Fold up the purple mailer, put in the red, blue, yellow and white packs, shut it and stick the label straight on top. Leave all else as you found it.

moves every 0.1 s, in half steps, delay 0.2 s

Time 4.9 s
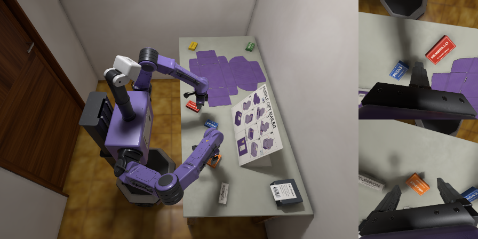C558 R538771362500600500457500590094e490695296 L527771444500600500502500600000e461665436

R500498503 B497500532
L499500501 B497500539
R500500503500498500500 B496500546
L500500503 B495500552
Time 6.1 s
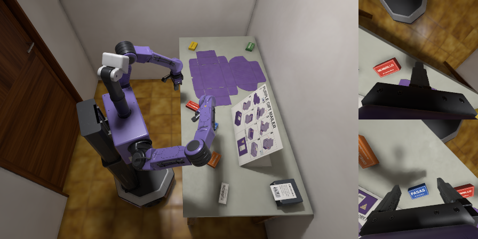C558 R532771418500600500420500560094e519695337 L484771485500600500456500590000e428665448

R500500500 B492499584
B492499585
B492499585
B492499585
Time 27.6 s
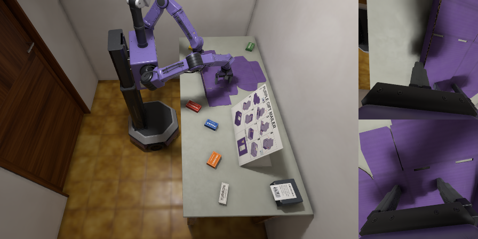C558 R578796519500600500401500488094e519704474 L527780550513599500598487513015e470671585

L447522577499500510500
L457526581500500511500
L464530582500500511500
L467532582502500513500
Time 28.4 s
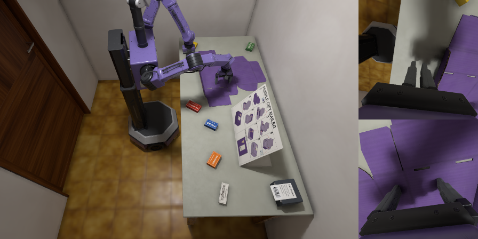C558 R578796519500600500401500488094e519703474 L512788577501600500599499513015e465669603

hold
hold
hold
hold
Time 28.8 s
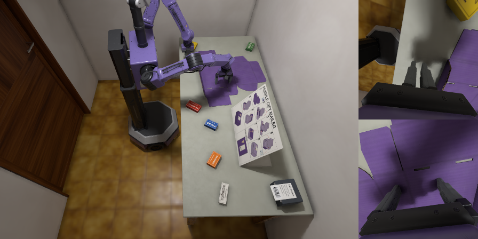C558 R578796519500600500401500488094e519704474 L511789579501600500599500513015e464670605

hold
L508504500
L510504498
hold
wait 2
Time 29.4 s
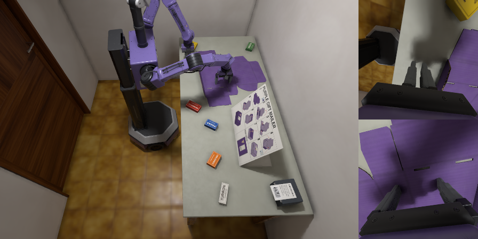C558 R578796519500600500401500488094e519703474 L512789579500600500599500513015e465670604

L543504516503500486500
L580506530504500470510
L605508533505500460500
L605508524505500463531
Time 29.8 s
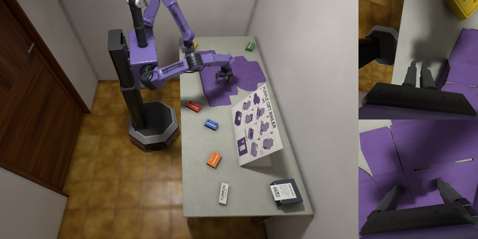C558 R578796519500600500401500488094e519704474 L517790581507600501599493513024e466670603

L585506505503500480500
L562500482500500500540
L538490459497500523500
L522480437496500535500
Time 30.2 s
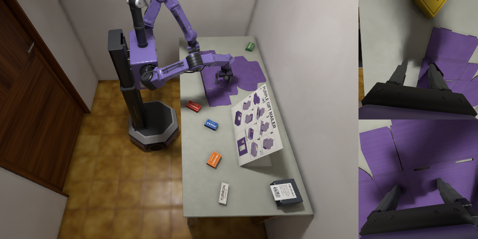C558 R578796519500600500401500488094e519703474 L531791583522598503597478513069e470672599

L517474416495500534500
L517474405496500527500
L510484407
L502494418499500507460
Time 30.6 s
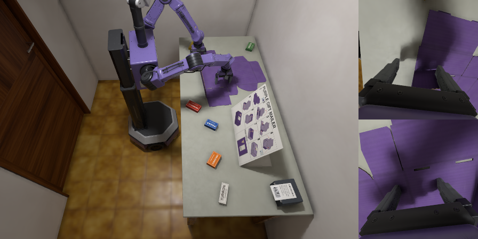C558 R578796519500600500401500488094e519703474 L535786571503600501599497513094e477677599

L504500445499500501460
L511502469499502501460
L518504484499500501460
L518504487499500501490
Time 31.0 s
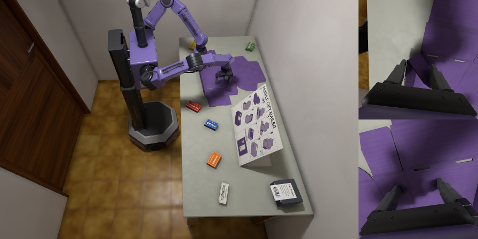C558 R578796519500600500401500488094e519704474 L534785560500600501599500513054e479678593

L513504493500500500492
hold
hold
L506504500500500500540
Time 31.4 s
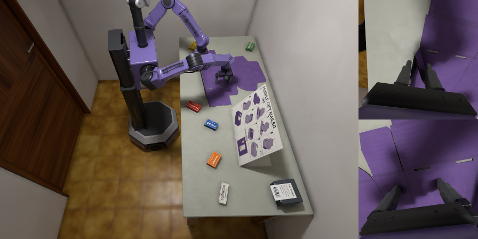C558 R578796519500600500401500488094e519704474 L536785558500600500599500513018e481679592

L506504500499500501540
L506504500499500501522
hold
L506502503500500500509
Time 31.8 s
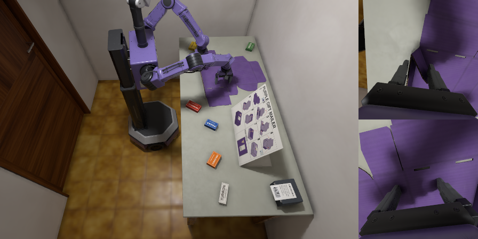C558 R578796519500600500401500488094e519704474 L537785558500600500599500513056e481679592

L512500520
L516498538
L516488555
L511476564
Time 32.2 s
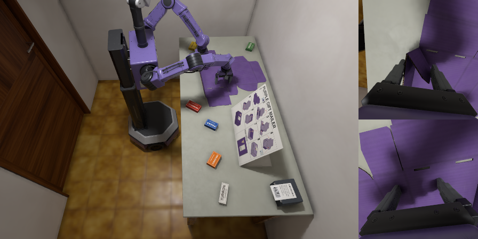C558 R578796519500600500401500488094e519704474 L537785559500600500599500513066e480679594

L506450556
L506432545501498501460
L523442534501484501460
L541468529501470501460
